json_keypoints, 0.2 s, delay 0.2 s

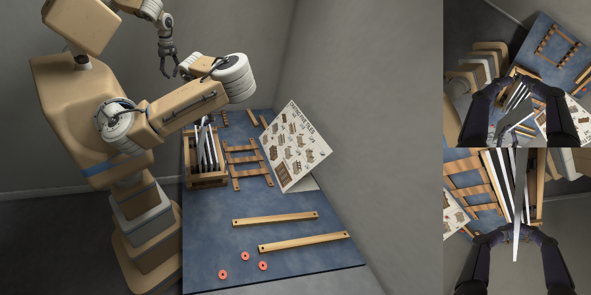R 351 -113 290, 22 26 -94, -76 65 0, 3, tips 0 -11 145, 0 9 146. L 385 206 392, 0 0 -100, 100 3 0, 14, tips 0 16 146, 0 -15 146. Base. Camera -43 -737 821, 47 57 -68, 79 -62 2
{"right": {"points": [324.6, -144.4, 402.6, 360.1, -120.9, 289.8, 342.5, -105.8, 289.8], "thumb": [0.0, -10.8, 145.4], "index": [0.0, 9.0, 146.1]}, "left": {"points": [384.8, 206.1, 511.7, 402.1, 206.5, 391.8, 367.7, 205.4, 391.7], "thumb": [0.0, 15.7, 146.1], "index": [0.0, -15.2, 146.3]}, "base": [0.0, 0.0, 0.000]}

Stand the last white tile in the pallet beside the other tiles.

{"right": {"points": [307.1, -88.5, 405.2, 335.3, -56.9, 292.5, 317.8, -47.3, 292.5], "thumb": [0.0, 14.8, 130.9], "index": [0.0, -27.1, 121.2]}, "left": {"points": [384.8, 207.4, 511.6, 401.9, 207.6, 391.7, 368.0, 206.5, 391.6], "thumb": [0.0, 15.2, 145.4], "index": [0.0, -14.7, 146.3]}}
